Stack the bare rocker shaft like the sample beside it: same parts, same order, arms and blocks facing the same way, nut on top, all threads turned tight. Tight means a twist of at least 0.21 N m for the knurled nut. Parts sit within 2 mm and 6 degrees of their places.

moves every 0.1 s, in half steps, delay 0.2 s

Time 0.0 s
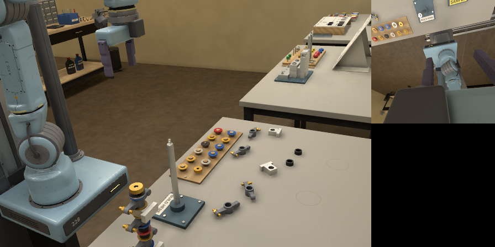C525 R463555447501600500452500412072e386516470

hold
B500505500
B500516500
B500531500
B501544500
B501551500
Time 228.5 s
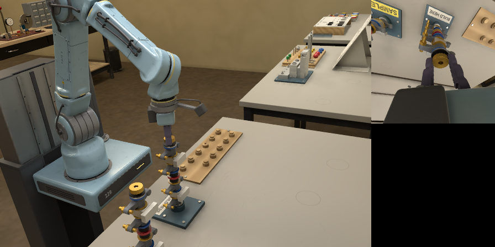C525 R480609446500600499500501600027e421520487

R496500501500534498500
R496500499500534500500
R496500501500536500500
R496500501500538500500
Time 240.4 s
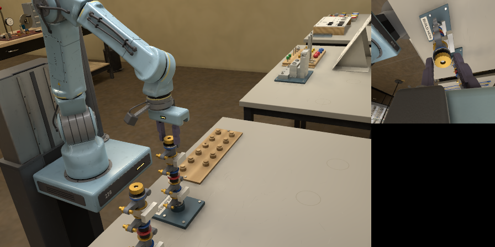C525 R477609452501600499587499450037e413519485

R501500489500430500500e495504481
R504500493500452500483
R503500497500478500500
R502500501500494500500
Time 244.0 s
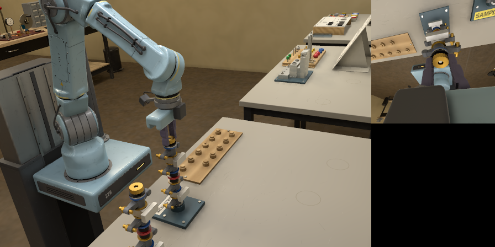C525 R482609453500600499452499412027e418520485

R500498502500518500500
R502498500500530500500
R504498499500544500500e499500494
R503498497500552500500
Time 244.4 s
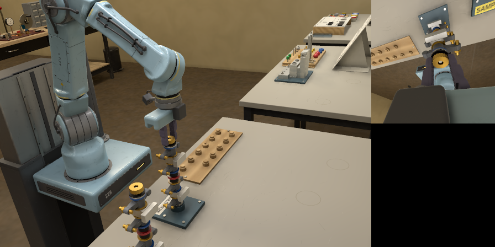C525 R483609452500600499443500418027e419520485

R503498497500552500500
R503498497500550500500
R503498497500550500500
R501498498500540500500
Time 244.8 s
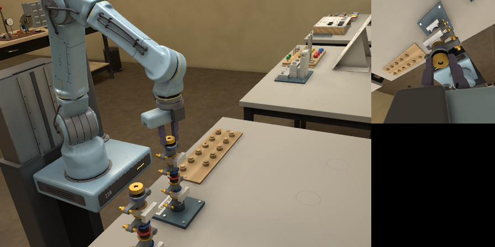C525 R483609451500600499418500443027e419520484

R501498498500526500500
R500498500500518500500
R500498500500516500500
R500498500500518500500
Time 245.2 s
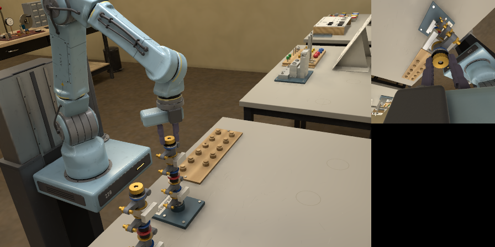C525 R484609451500600499405500469027e420520484

R500498500500520500500
R501498498500530500500
R501498496500542500500
R501498496500548500500
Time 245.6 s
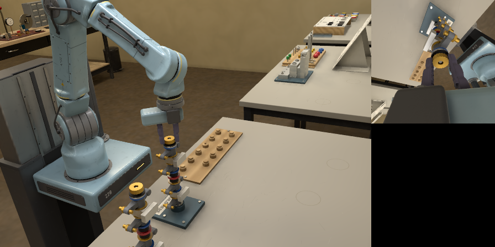C525 R484609450500600499402500482027e420520484

R499498494500550500500
R499498494500552500500
R499498494500550500500
R499498496500538500500
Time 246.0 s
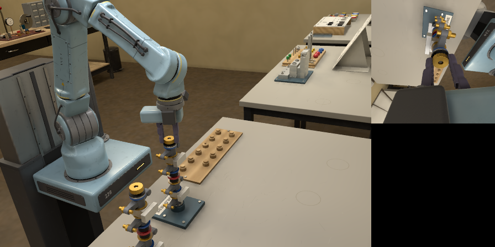C525 R484609449500600499401501516027e421520484

R500500502500492500500
hold
hold
R500500500
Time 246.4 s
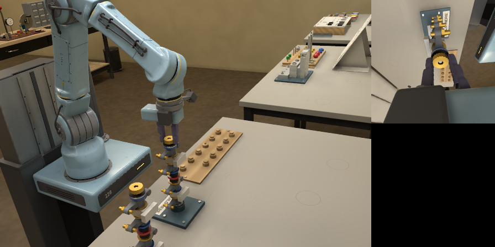C525 R484609448501600499406501535027e421520485

hold
R500500500500500500500
R500500500500504500500
R500500500500510500500
R500500500500516500500
R500500500500518500500
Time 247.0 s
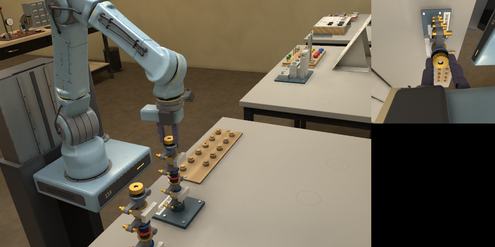C525 R484609448501600499405501532027e421520485

R500500500500514500500
R500500500500510500500
hold
R500500502500504500500
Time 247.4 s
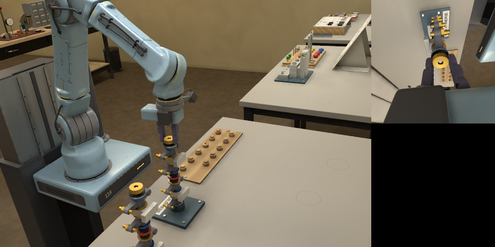C525 R484609448501600499409501541027e422520485

hold
hold
R500500500500502500515
hold
hold
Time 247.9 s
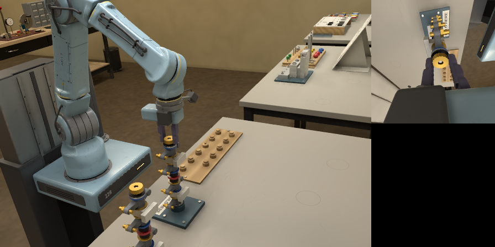C525 R484609448501600499410501543027e422520485

R500500500500502500500
hold
hold
hold
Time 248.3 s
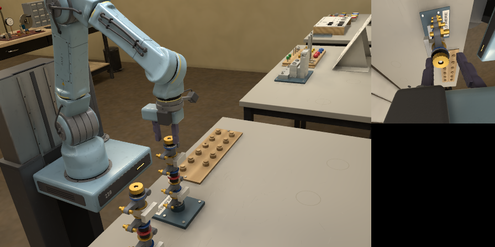C525 R484609448501600499410501543042e422520485

R504500499
R504492499
R502476501
R499456513
R498440532
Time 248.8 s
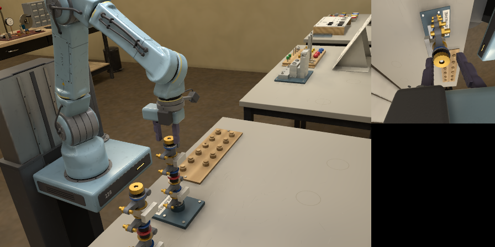C525 R484609448500600499410501544042e422520485

R495438555500500500530
R494448574
R493462588
R493476595
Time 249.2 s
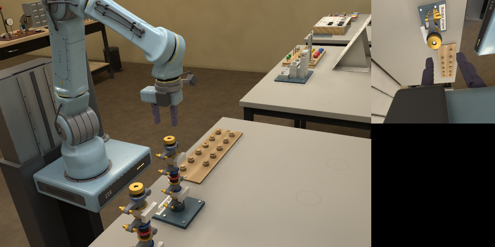C525 R484597455501600499410501544042e416518492

R492484591
R493492572
R497498544
R499500519
